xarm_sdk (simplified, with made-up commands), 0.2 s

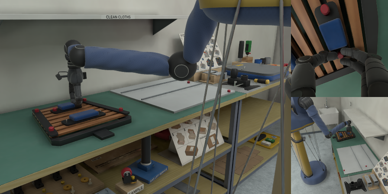R 771 -289 803, 0 0 -100, 64 -77 0, 6, tips 0 -17 159, 15 12 160, -15 12 160. Base. Camera 82 763 1199, 30 -91 -28, -95 -32 0
arm.set_servo_cartesian([770.9, -289.4, 802.9, -179.8, 0.0, 39.9])
arm.set_gripper_position(35)
arm.move_thumb(0.0, -16.5, 158.9)
arm.move_index(15.2, 12.0, 159.6)
arm.move_middle(-15.2, 12.4, 159.6)
base.move(0.0, 0.0, 0.0)

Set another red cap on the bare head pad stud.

arm.set_servo_cartesian([770.5, -288.6, 800.8, -180.0, 0.0, 40.0])
arm.set_gripper_position(17)
arm.move_thumb(0.0, -15.1, 158.8)
arm.move_index(15.2, 10.2, 159.0)
arm.move_middle(-15.2, 11.5, 159.3)
base.move(0.2, 0.0, 0.0)
